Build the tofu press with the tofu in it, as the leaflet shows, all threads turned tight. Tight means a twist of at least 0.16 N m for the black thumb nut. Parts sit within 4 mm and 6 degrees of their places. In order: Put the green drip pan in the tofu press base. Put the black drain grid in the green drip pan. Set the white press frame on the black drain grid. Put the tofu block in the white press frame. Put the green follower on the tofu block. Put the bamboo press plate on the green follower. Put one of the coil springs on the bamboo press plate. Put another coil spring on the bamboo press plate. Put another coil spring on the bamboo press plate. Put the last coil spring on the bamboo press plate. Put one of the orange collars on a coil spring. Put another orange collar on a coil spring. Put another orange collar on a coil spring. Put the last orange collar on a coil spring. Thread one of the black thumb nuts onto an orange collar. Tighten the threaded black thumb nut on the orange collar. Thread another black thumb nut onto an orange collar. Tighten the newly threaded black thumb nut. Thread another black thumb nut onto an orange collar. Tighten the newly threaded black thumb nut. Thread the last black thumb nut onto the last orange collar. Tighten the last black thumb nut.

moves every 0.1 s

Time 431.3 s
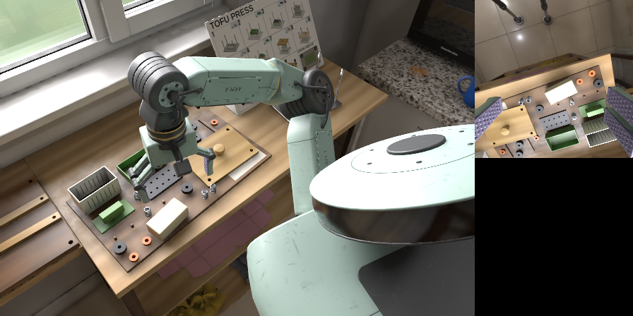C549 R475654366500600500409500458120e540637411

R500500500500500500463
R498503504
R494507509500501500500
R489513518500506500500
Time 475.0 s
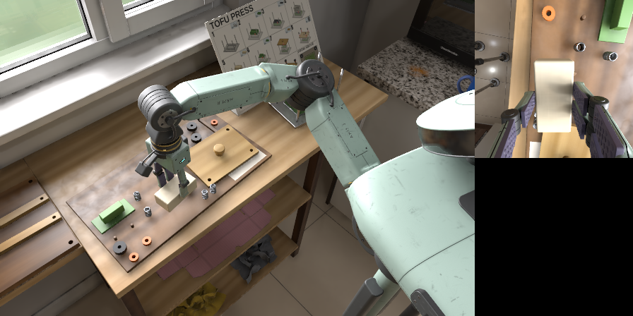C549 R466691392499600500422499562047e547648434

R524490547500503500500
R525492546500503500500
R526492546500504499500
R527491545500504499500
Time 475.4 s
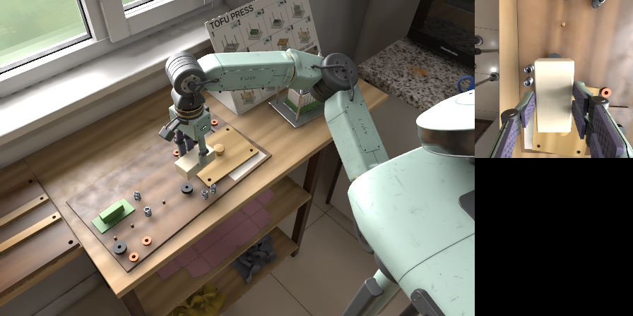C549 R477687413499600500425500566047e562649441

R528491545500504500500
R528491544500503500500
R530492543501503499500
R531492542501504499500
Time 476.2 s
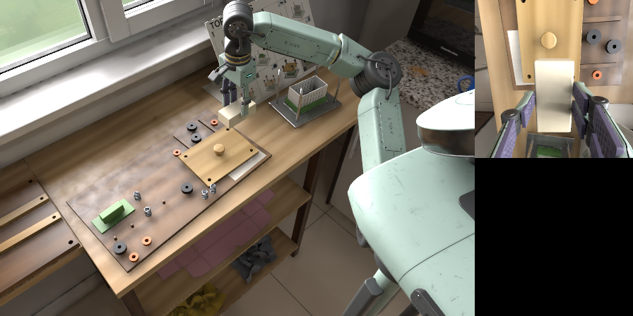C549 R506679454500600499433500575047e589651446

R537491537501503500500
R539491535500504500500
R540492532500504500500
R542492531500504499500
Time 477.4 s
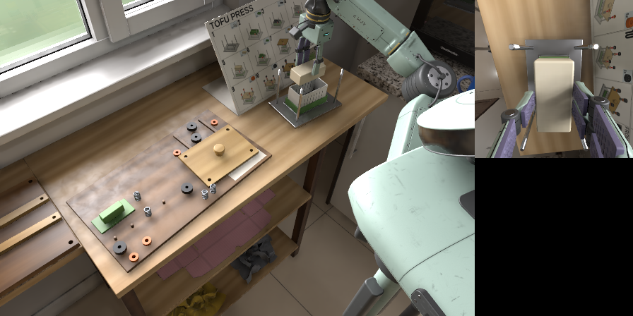C549 R557676493499600499445500583047e620653439

R506521504
R501511500
hold
hold
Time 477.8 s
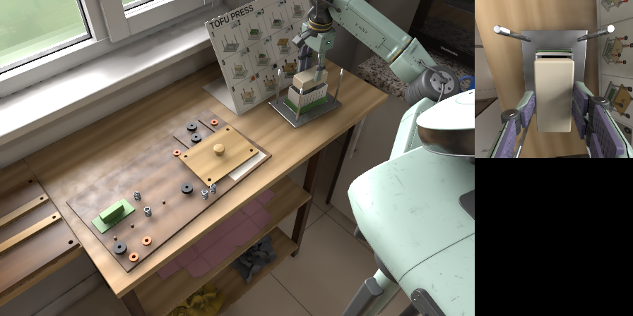C549 R560684495500600500445500583047e623656440

hold
hold
hold
R499499500
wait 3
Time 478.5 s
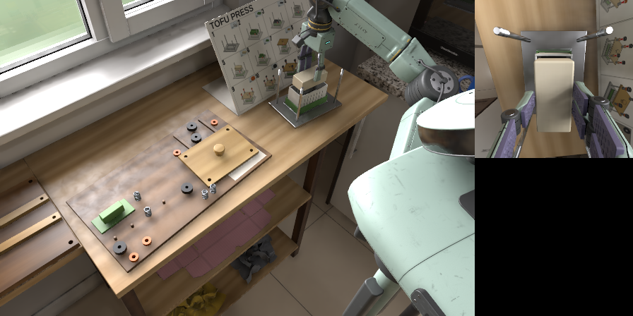C549 R560683495500600500445500583047e623656440

R501505500
R501511499
R500516500e506501497
R500518500e506497495
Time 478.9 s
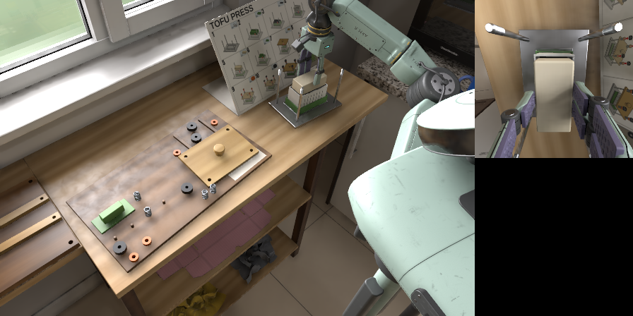C549 R560688495500600500445500583047e624657439

R500515500e505500497
R500510500e504502499
R500505500
hold
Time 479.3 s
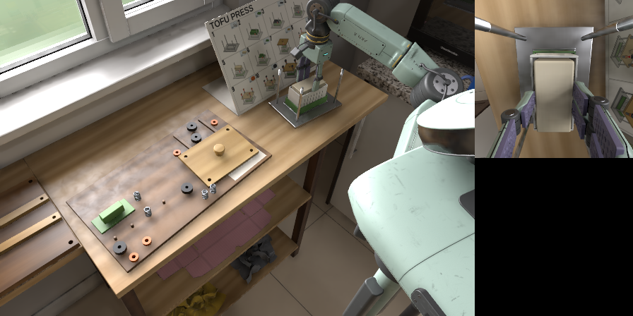C549 R560693495500600500445500583047e626657439

hold
hold
R500500499500500500509
hold
hold
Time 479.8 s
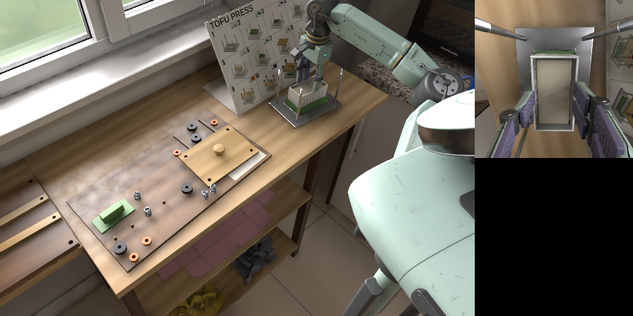C549 R560693495500600500445500583053e626657439

hold
R500496501
R500488501
R499476499
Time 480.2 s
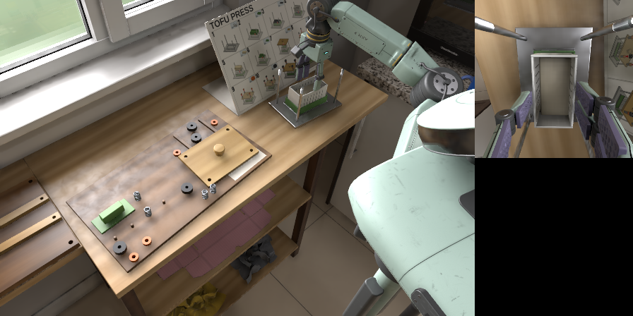C549 R560691495500600500445500583057e625656439

R496465496
R489460491500500500477
R480462484
R470469477
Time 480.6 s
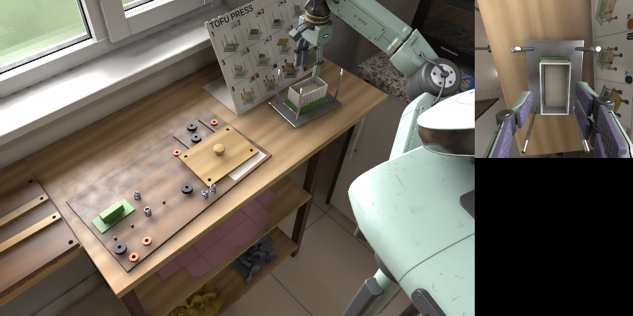C549 R555675491500600500445500583053e619648437

R463480471
R460491468500499500500
R458498467500498500500
R458504467500498500500
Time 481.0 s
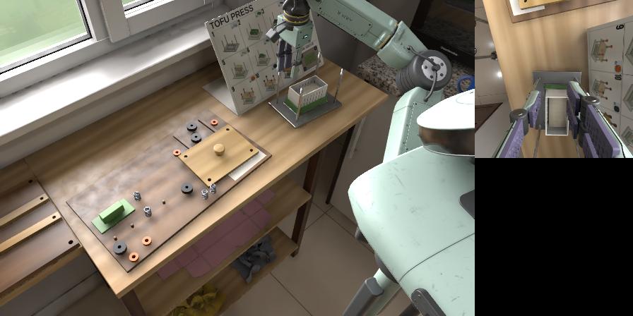C549 R538669477500600500443500582034e611643438

R458507467500498500500
R459509468500498500500
R460510468499498501500
R459510468499498501500
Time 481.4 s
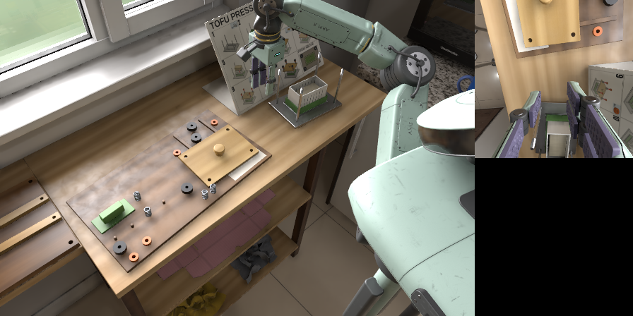C549 R520673462500600500441500581034e602642440

R459509468500498500500e470503506
R458510467500497500500e467509508
R459510468e467507506
R459510468500498501500
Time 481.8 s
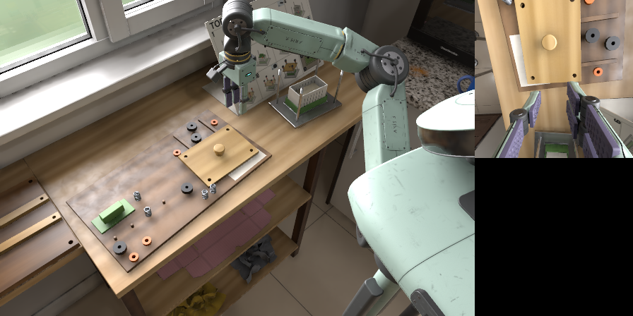C549 R502677448501600500438500579034e587644442

R459510467500498501500
R459510467500497501500
R458510467
R459509468499498501500
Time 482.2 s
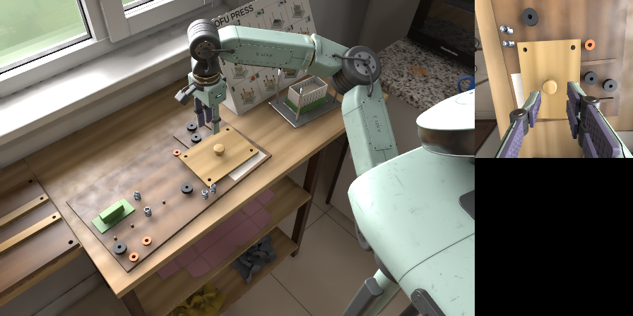C549 R486681435500600500436500577034e570644440

R459509467500497501500e456513496
R460510469500498500500e456515494
R459511468500498500500e456509487
R460510468500498501500
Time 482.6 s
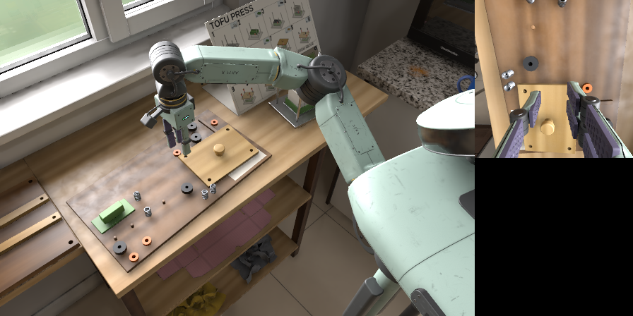C549 R468685420501600500433501575034e551648436

R459509467500498501500
R459509468500498501500
R459510468500498501500
R458510468500498501500
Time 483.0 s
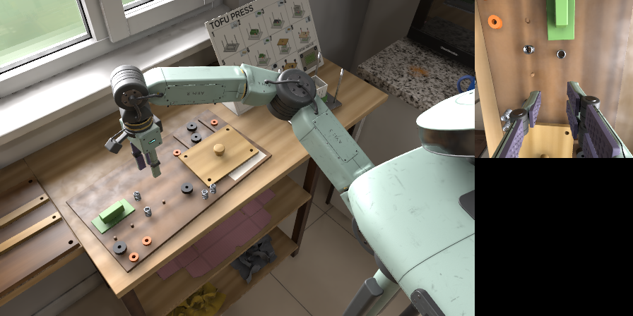C549 R448690404501600500431501572034e532651426

R458510468500498501500
R461510470501498501500
R462510471501498501500
R469512476
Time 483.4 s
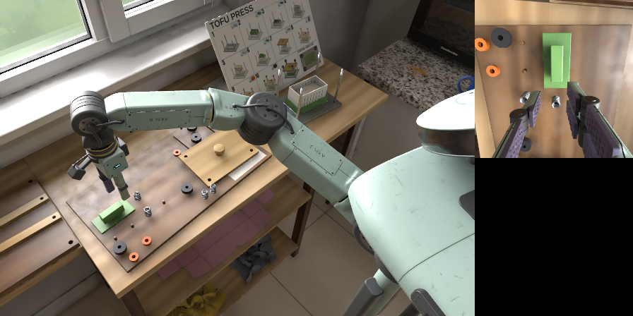C549 R433694391501600500429501570034e515655409

R480515485
R490513494
R496506499
hold
